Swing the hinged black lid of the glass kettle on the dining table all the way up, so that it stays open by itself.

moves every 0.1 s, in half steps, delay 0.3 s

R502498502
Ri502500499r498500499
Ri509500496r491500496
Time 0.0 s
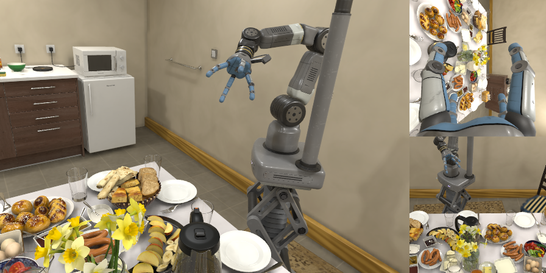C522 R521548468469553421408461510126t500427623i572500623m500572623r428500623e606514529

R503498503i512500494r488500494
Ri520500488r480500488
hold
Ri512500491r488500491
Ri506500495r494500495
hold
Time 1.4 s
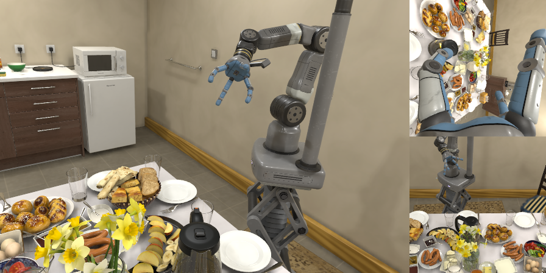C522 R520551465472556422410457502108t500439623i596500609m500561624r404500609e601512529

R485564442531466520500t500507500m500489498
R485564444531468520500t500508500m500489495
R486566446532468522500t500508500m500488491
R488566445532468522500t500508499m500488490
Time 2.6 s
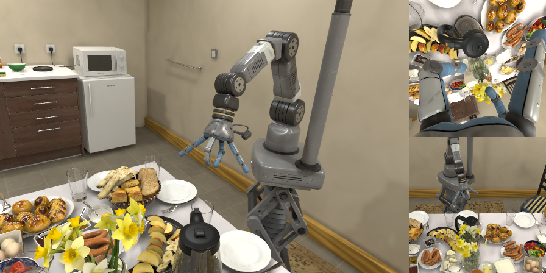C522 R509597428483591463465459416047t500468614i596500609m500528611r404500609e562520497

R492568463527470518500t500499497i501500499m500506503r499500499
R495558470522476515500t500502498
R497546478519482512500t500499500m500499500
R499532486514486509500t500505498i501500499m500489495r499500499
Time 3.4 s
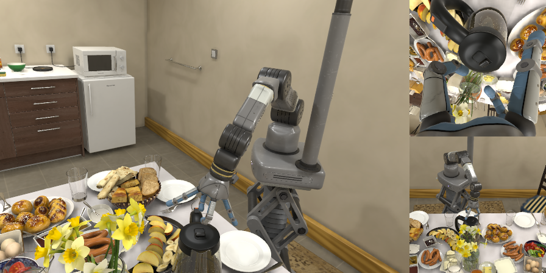C522 R504625412469594490510493401039t500472611i594500610m500524610r406500610e555545473

R503498503
hold
hold
hold
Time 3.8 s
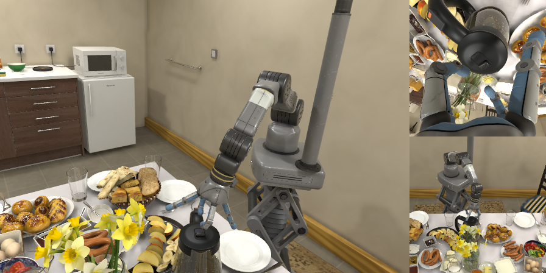C522 R504627411467594491512495401040t500473611i594500610m500526611r406500610e555546472

hold
hold
R505496503
R505494503
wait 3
R502510498t500505500i502500498m500495500r498500498
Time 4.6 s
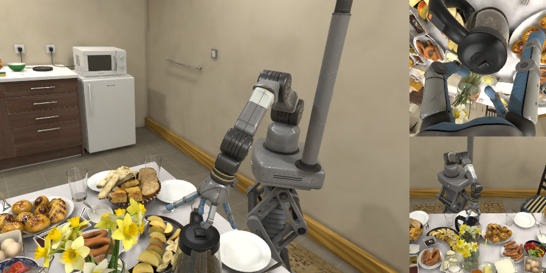C522 R505627411467594491512495401040t500473611i594500610m500526611r406500610e555546472

R501524494
R501534494t500502500m500497500
R501534494t500504498i501500499m500494497r499500499
R502530498t500501500i503500498m500499500r497500498
R502524500t500503498i502500498m500494497r498500498
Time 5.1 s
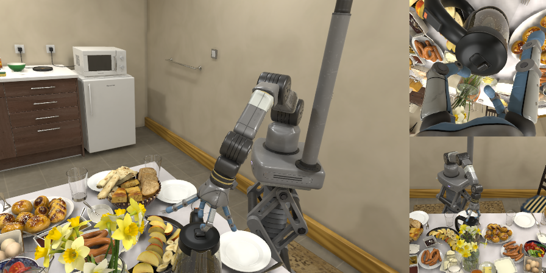C522 R504629410468594491511495401034t500477611i594500611m500524611r406500611e554548471

R502516502t500498500i503500497m500501501r497500497
R502508502t500500501m500501501
R502502502
hold
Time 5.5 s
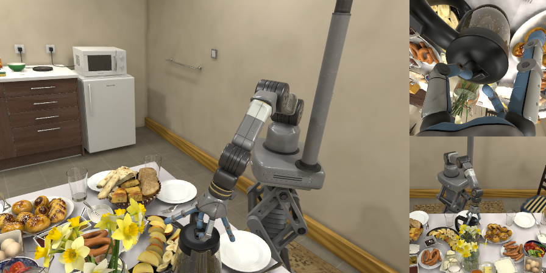C522 R504637409467594491511495401028t500479611i595500610m500520610r405500610e554553469

hold
Rt500505500m500496500
hold
Rt500505500m500495500
R503498503502500498500t500504500m500495500
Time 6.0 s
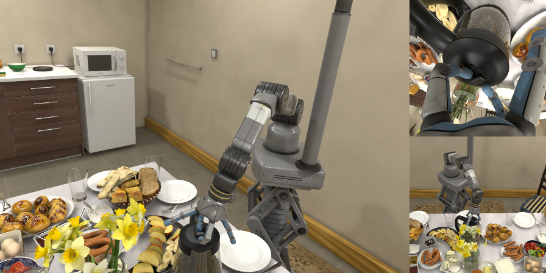C522 R504638409467594491512495401028t500479611i596500608m500521611r404500608e553554468

Rt500504500m500495500
R500498502500500498500t500504500m500495500
R502498502500500498500t500499500m500495500
R502498502500500498500m500495500
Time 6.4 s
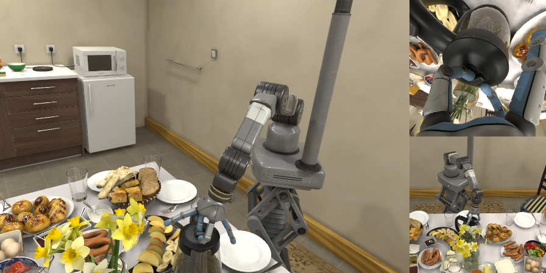C522 R504638409468594492511495401018t500485611i596500608m500516611r404500608e553554468

R502500502500500498500m500495500
R502500502500500498500t500501499m500499499
R503498503500500498500t500508495i497500502m500490492r503500502
R501494504495500497500t500514490i495500504m500482483r505500504
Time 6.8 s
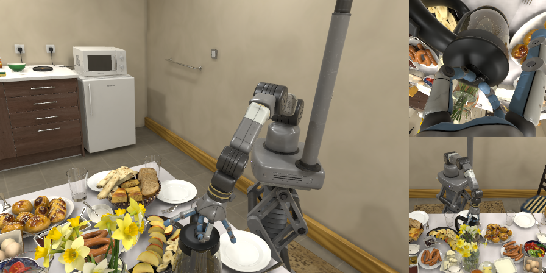C522 R504638409470595492511495401012t500486611i596500608m500511611r404500608e553555468

R501488504487500499500t500517486i495500504m500477476r505500504
R501478506478500503500i495500504m500477477r505500504
R502472508470502503500t500517487i495500504m500476477r505500504
R502474510466504502500t500517486i495500504r505500504
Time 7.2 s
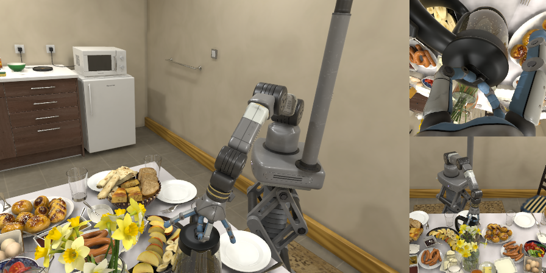C522 R504638409472595490511493401010t500487610i594500610m500510610r406500610e552555469

R501476512466504502500i494500504r506500504
R501476514466504502500i494500504r506500504
R501476514466500502500
R501482512476502501500i494500503r506500503
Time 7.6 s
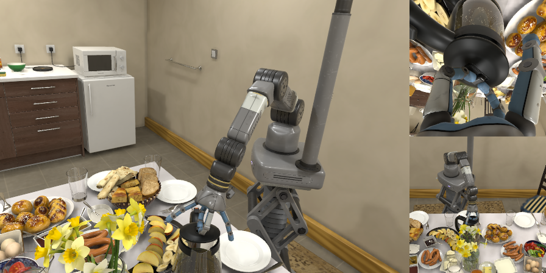C522 R504634410470591471510473404009t500487611i589500614m500510611r411500614e553544475

R500488508488504501500i494500503r506500503
Ri494500503r506500503
hold
Ri496500502r504500502
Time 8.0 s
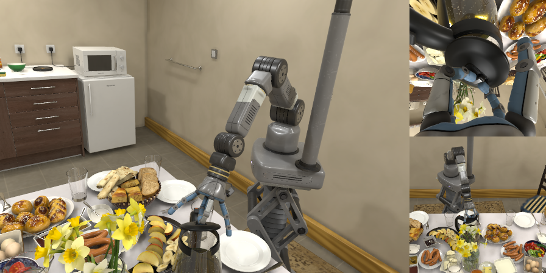C522 R504630412469582451508452413009t500487611i583500618m500509611r417500618e552537481

hold
Rt500514489i499500501m500481483r501500501
R500496502t500505497i501500500m500493495r499500500
R503494503t500499500i502500499m500501500r498500499
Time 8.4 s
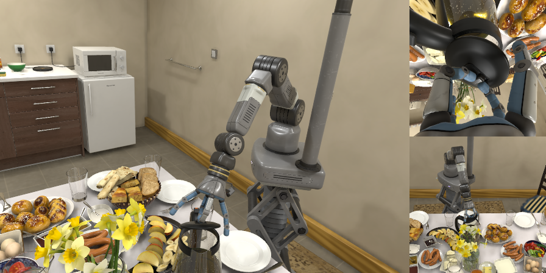C522 R504629412469581450508450414009t500487611i577500621m500509611r423500621e552536481

R506490507t500497500m500503500
R508486508t500495499m500506500
R509482512t500491498i509500495m500512500r491500495
R511480514i513500492r487500492
R509482514t500497500i514500491m500507501r486500491
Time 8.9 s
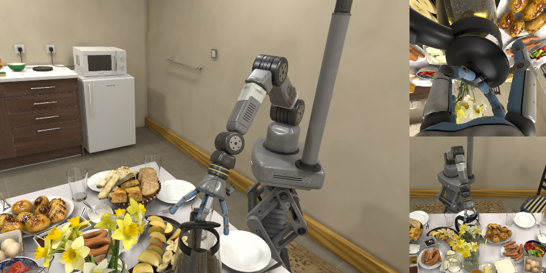C522 R504628413469581450508450414012t500484612i577500621m500510611r423500621e553536482

R509484512i511500492r489500492
R507490511t500502500i507500494r493500494
R506492507t500502500i505500496r495500496
hold
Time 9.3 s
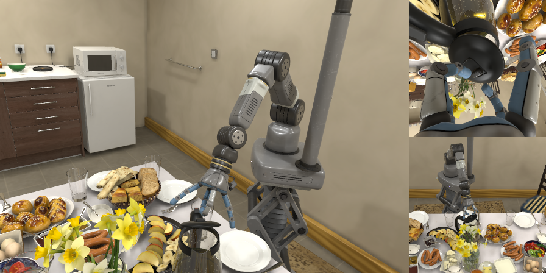C522 R505625415469581450508450414031t500476611i588500615m500520611r412500615e554532484

hold
hold
R498504498497504497500
R493510495494508493500
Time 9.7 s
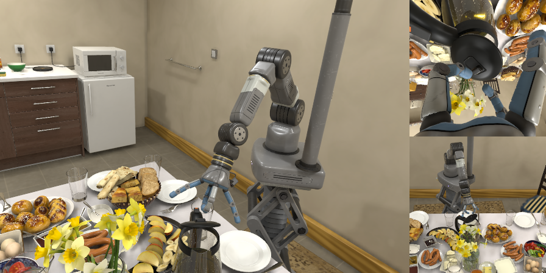C522 R506623416469581450508450414029t500479611i596500609m500521611r404500609e555531485

R492514494492510492500
R494514493490510490500
R496512493490510490500
R499510494490508492500
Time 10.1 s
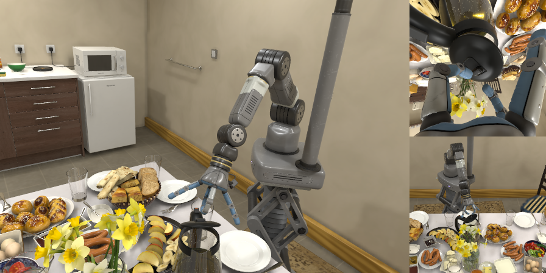C522 R505624415470581450504448414029t500479611i596500609m500521611r404500609e554532484

R502506498493506495500
R502502500
R502500500498502498500
hold
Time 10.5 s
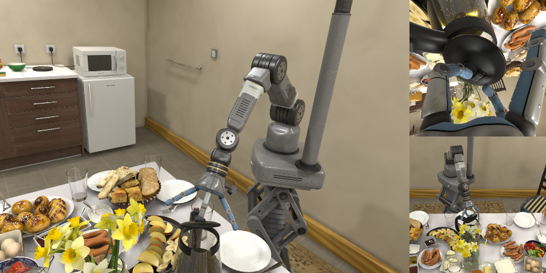C522 R504628413472580446494443418029t500479611i596500609m500521611r404500609e552535483

R503498503500500500500
hold
hold
Rt500505500m500495500
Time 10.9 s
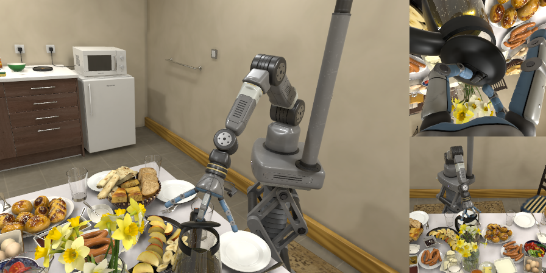C522 R503628412472579445491441420029t500479611i596500609m500521611r404500609e551536483

hold
R502500502500498498500m500495500
Rt500499500m500494500
R502498502500498498500m500495500
Rm500494500
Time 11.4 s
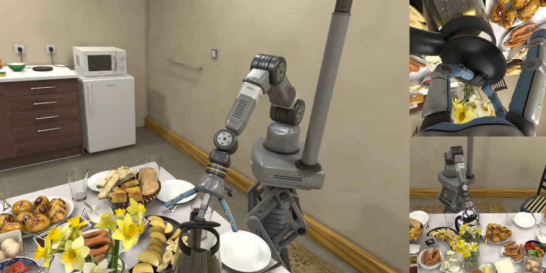C522 R504628412472579446492442419023t500482611i596500609m500518612r404500609e551536483

R503498503500500498500m500494500
R503498503500498498500m500494500
R503498503500498498500m500494500
Rm500494499
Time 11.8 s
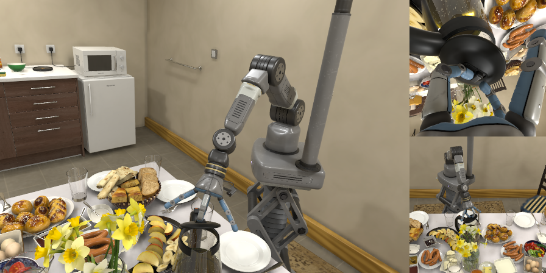C522 R504628412474579445492441419018t500481611i596500609m500512612r404500609e551536483

R503498503500498498500t500505498m500494495
Rt500511493i496500503m500485486r504500503
R503498503500500498500t500517488i495500504m500478476r505500504
R503494505493500497500t500517486i495500504m500476473r505500504
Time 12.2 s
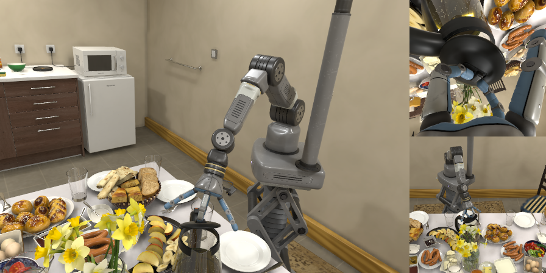C522 R504628412476580445492442419013t500481611i596500609m500507613r404500609e550536483

R502490510485500497500t500518486i495500504m500475473r505500504
R504486516477500497500i495500504r505500504
R502484518470500495500t500518486i494500504r506500504
R501482520466502495500i494500504r506500504
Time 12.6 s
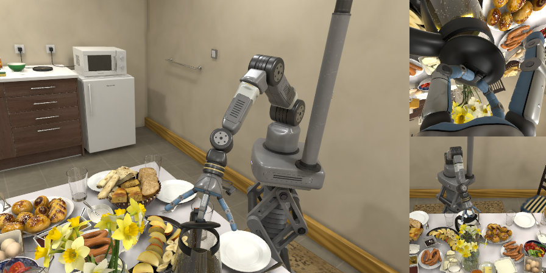C522 R504628412478579443491440420010t500483611i592500612m500507612r408500612e550536483

R499482525464502496500i494500504r506500504
R499484525462502494500t500518485i494500503r506500503
R499486525462502494500i494500503r506500503
R498488525464500494500i494500503r506500503
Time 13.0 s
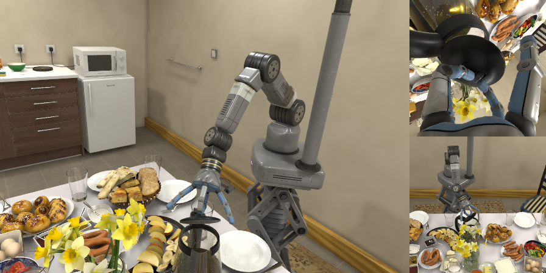C522 R503625415481566428489425434010t500483611i586500616m500507612r414500616e547535488

R498490525464500494500i495500503r505500503
R499492523468500493500
R498494519474500494500
R499494513483500496500
